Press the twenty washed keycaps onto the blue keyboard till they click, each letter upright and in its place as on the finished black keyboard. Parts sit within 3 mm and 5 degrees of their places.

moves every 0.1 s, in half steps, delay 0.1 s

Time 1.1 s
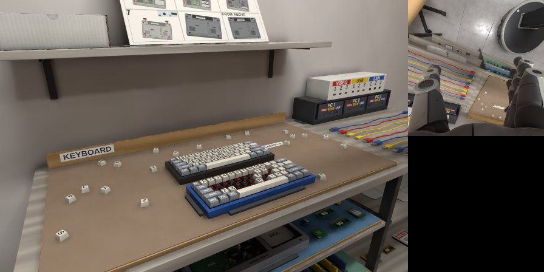C519 R683521410500600500431500428152t500408676i530590678m500590678r470590678e606416358

hold
Ri500503499r500503499
Ri500513494r500513494
Ri500520490r500520490
Ri500527483r500527483
Ri500521485r500521485
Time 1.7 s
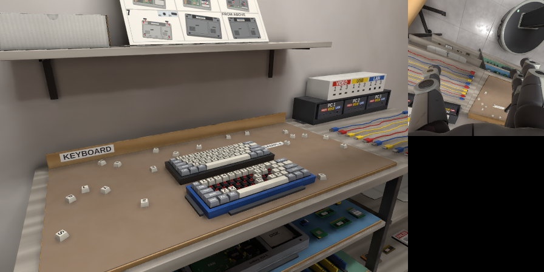C519 R683521410500600500431500428152t500407676i530611668m500590678r470611668e606416358

Ri500513490r500513490
Ri500507494r500507494
hold
Rt500501500m500499500
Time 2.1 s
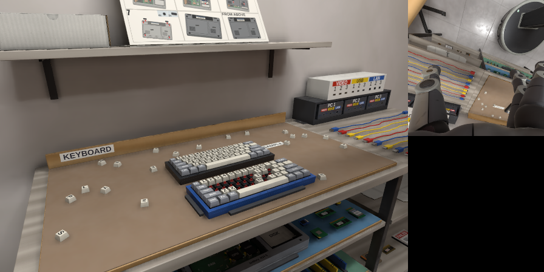C519 R683521410500600500431500428152t500407676i530624658m500590678r470624658e606416358

R490500504500494500500t500509500m500491500
R477502508500486500500t500512500m500488500
R450502516500470500500t500511499m500489499
R421502524500450500500t500509499m500490499
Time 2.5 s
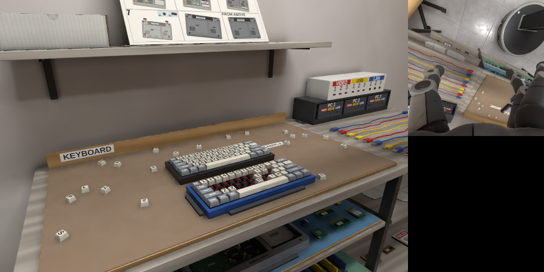C519 R677521412500600500440500420136t500419676i530625657m500578678r470625657e604414357

R399504528500436500500t500507500m500489500
R387506530500430500500t500507500m500488500
R381508527500428500500t500507500m500488500
R378508521500426500500t500507500m500488500
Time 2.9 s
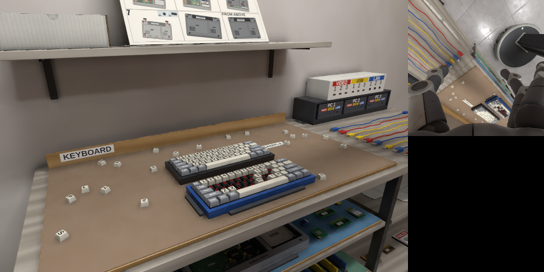C519 R653523418500600500490500401113t500427676i530625657m500564678r470625657e594408351

R377506517500426500500t500508500m500488500e471474470
R379506513498428500500t500508499m500488500e475478471
R380506507498428500500t500509500m500488497
R377506503500428502500t500509500m500488491
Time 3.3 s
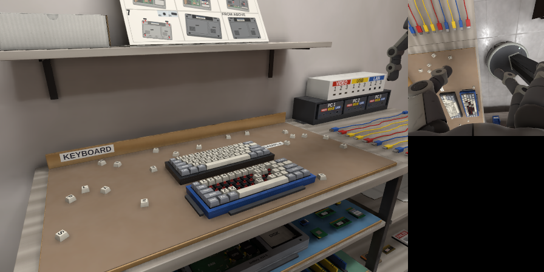C519 R625524420501600500546499411089t500436676i530625657m500549677r470625657e588403345

R378506499500428502500t500510500m500487484
R382506494500428500500t500510500m500488486
R381508492500426500500t500510500m500489492
R380506486498426502500t500511494m500490497
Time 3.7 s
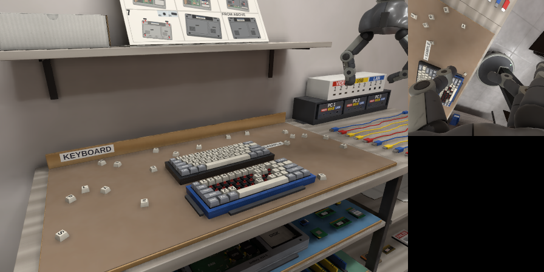C519 R598526419501600501587500451062t500447676i530625657m500532661r470625657e582400340

R384506482498428502500t500512489m500489499
R385506479500428500500t500511485m500494499
R387508473500428500500t500513487m500495500
R386508469500428502500t500510492m500496500
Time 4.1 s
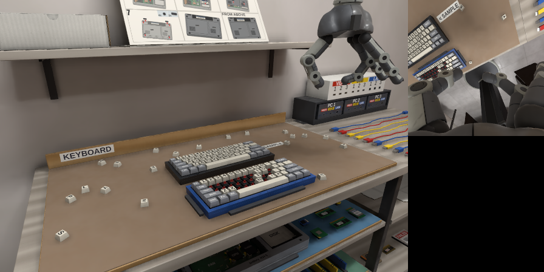C519 R572527414501600500600499507036t500463662i530625657m500523660r470625657e577398336

R388506467500428502500t500508496
R393506464498428500500t500505499
R395506460498428500500t500505501e487500494
R394508458500428502500t500507501
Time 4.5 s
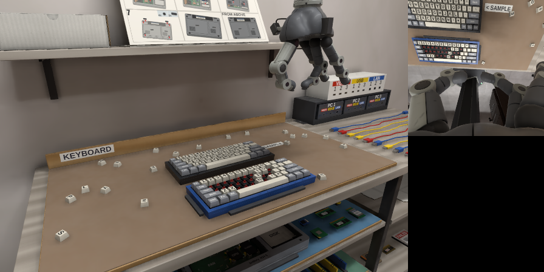C519 R547529406501600500580499560025t500471658i530625657m500519660r470625657e572398333

R400506455500428502500
R401506449498426500500t500505500
R403508446498428500500t500500499i500499501m500498499r500499501
R407508446500428502500t500502498i500495504m500494497r500495504
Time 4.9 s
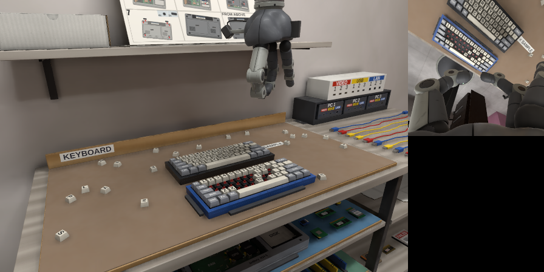C519 R524531395501600500534500594019t500477658i530625657m500519660r470625657e568399332

R419506450500434502500t500500499i500500501m500498499r500500501
R434504456498446500500t500503499i500497502m500497499r500497502
R452504467498460500500t500502501i500503498m500503502r500503498
R470504478500474502500
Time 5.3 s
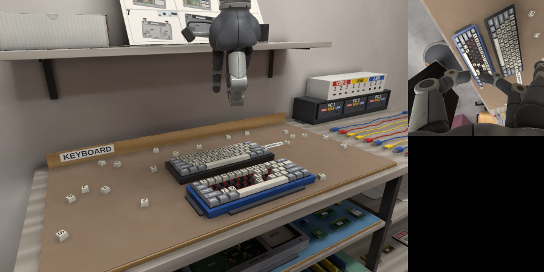C519 R509532385501600500492500600014t500478657i530623659m500516659r470623659e563400332

R484500488500488502500
hold
Rm500501500
hold
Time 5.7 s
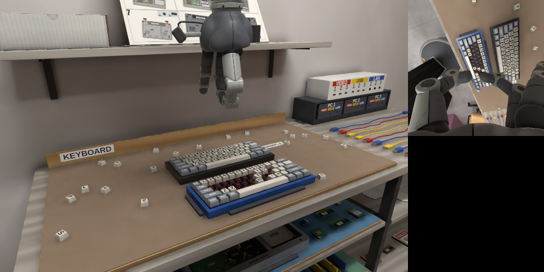C519 R507532383500600500486500599016t500479658i530624657m500518660r470624657e563400331

R502500500500500500500
B505500506
B516500519
B526501530
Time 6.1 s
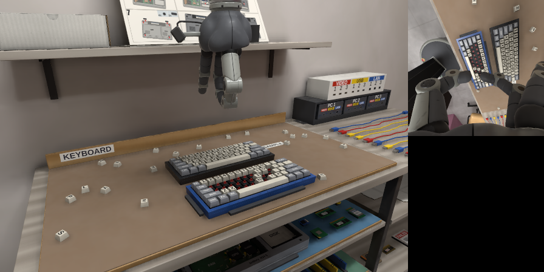C519 R503531383500600500483500599017t500479658i530624658m500519660r470624658e560399333

R492504501 B525501529
B513500514
R508496499
hold
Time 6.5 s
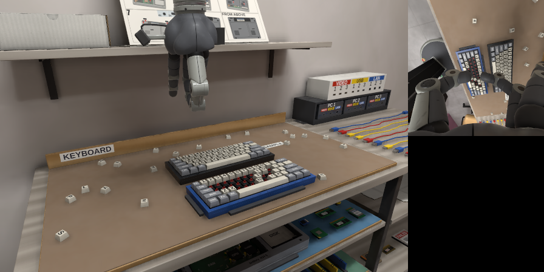C519 R491532382501600500478500598017t500479658i530624658m500519660r470624658e551400335

hold
hold
hold
hold
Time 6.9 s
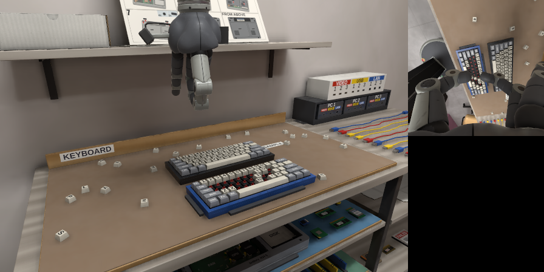C519 R493532382500600500478500598017t500479658i530624658m500519660r470624658e552400335

R500502500
R498512500e500512500
R500524500e500526500
R502534500e500536500
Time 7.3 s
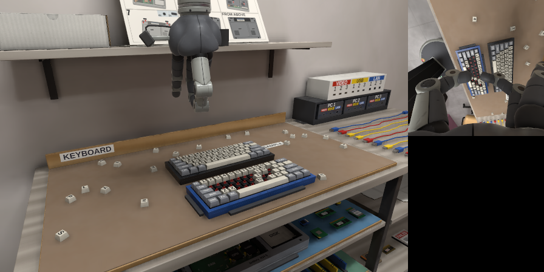C519 R492534382500600500478500598017t500479658i530624658m500519660r470624658e552401335

R500544500e498540502
R500550500e497542505
R500544500e498540502
R500538500e500538500
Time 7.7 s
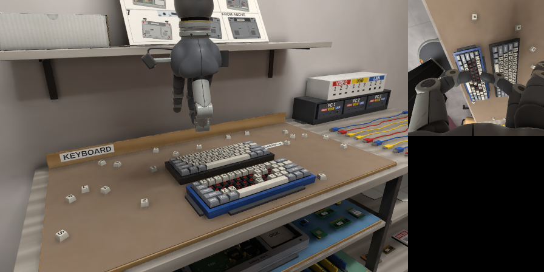C519 R493544382500600500478500598017t500479658i530624658m500519660r470624658e551409336

R500536500e500538498
R500538500e500540500
R500540500e500540500
R500538500e500540500
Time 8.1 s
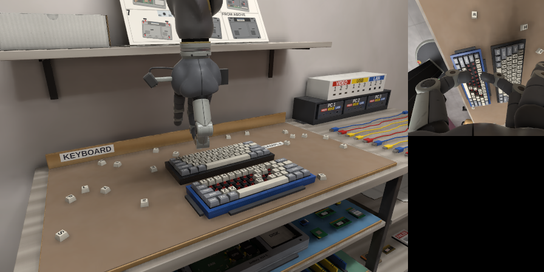C519 R493554382500600500478500598017t500479658i530624658m500519660r470624658e551420336

R500538500e502538498
R500538500e502540498
R500542500e500542500
R500540500e500540500
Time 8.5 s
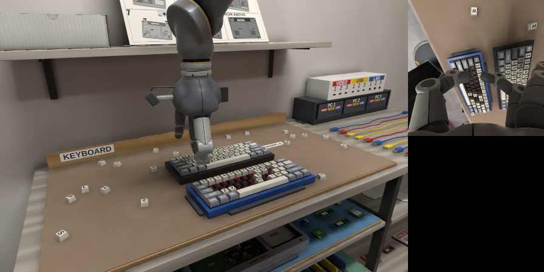C519 R493563382500600500478500598017t500479658i530624658m500519660r470624658e551430336

R500536500e502538498
R500526500e505536493
R500512500
hold
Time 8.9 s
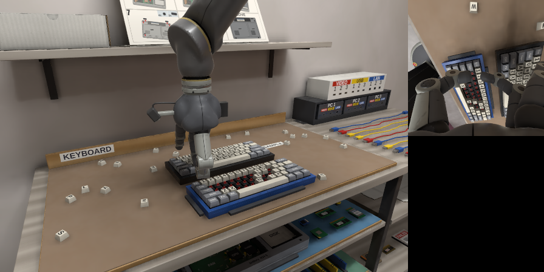C519 R492569382500600500478500598017t500479658i530624658m500519660r470624658e552437335

hold
hold
hold
R500502498
R489502496
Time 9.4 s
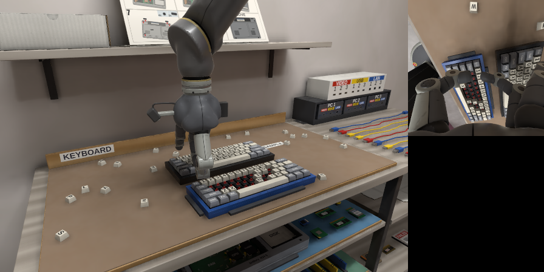C519 R492569382500600500478500598017t500479658i530624658m500519660r470624658e552436335

R475502494
R451508487
R430518481
R417526474
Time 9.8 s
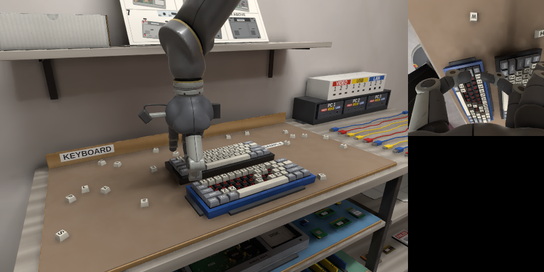C519 R487570381500600500478500598017t500479658i530624658m500519660r470624658e549438336

R415528475
R424524478
R438522481
R458516488
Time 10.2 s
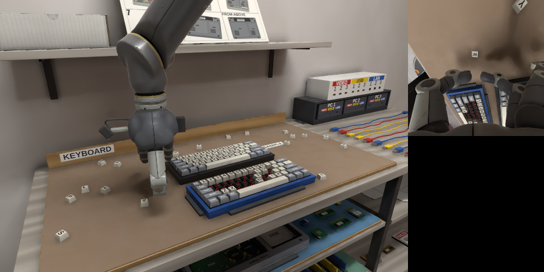C519 R469575375501600500478500598017t500479658i530624658m500519660r470624658e536445338

R475510494
R490504498
hold
hold
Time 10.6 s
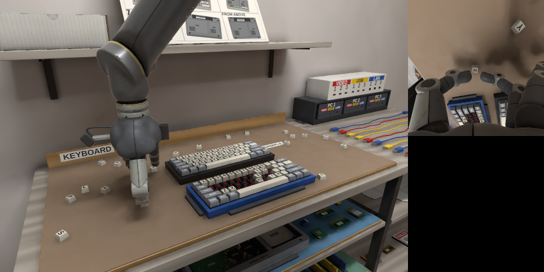C519 R462578373500600500478500598017t500479658i530624658m500519660r470624658e532448338

R502508500
R500518500
R500520500
R500518500t500504500m500496500
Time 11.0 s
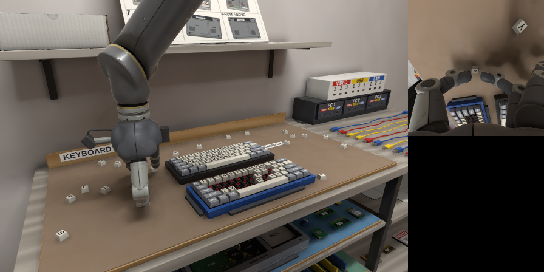C519 R462580373500600500478500598017t500479658i530624658m500519660r470624658e531450339

R500512500t500505500m500495500
R500506500t500505500m500495500
Rt500504500m500495500
Rt500499500m500499500
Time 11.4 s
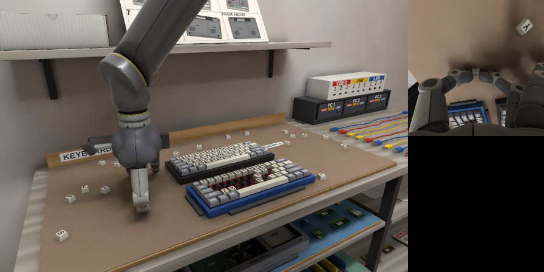C519 R462583373500600500478500598009t500483658i530624658m500515660r470624658e530450340

Rt500500499i500499501m500497498r500499501
R502500502i500496503r500496503
R510494502500494500500t500502499i500495504m500496498r500495504
R521486505500484500500i500496504m500497499r500496504
